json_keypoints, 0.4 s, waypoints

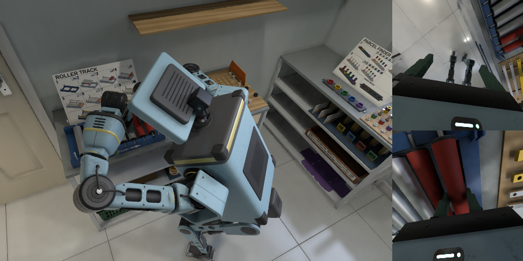R 495 -204 827, 0 0 -100, -71 -70 0, 37. L 413 129 1066, 0 0 -100, 0 -100 0, 110. Base. Camera -7 665 1880, 16 -64 -75, -95 -31 7
{"right": {"points": [495.6, -204.7, 947.0, 515.6, -184.2, 827.0, 474.8, -224.3, 827.0]}, "left": {"points": [413.1, 128.8, 1185.6, 413.1, 63.7, 1065.7, 412.9, 193.7, 1065.6]}, "base": [0.0, 0.0, 0.000]}

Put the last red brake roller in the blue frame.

{"right": {"points": [495.2, -204.5, 935.7, 511.8, -187.5, 815.8, 478.1, -220.5, 815.7]}, "left": {"points": [412.9, 128.8, 1185.7, 412.9, 63.7, 1065.7, 412.7, 193.7, 1065.6]}}
